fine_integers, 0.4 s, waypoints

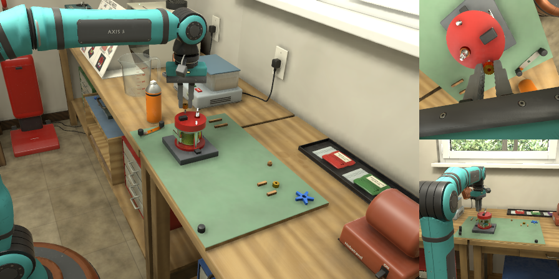R 579 -182 151, 0 0 -100, -78 63 0, 16. Camera -95 -883 621, 64 57 -52, 69 -72 6
57939,-18193,15061,-13543,28328,18,1644

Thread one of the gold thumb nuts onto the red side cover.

57979,-18183,13870,-13535,28333,20,0
